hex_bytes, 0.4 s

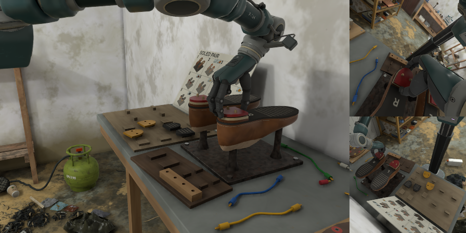R 141 226 719, 0 100 0, -90 0 -44, 58, tips 15 8 124, 24 81 125, 7 81 125, -10 42 59, -22 41 53. Base. Camera 1226, 0 32 95, 100 0 0

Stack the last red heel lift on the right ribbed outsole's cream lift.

80080080080080080052F7FF79A8007FE8538038008657FE800800800800800800800800800
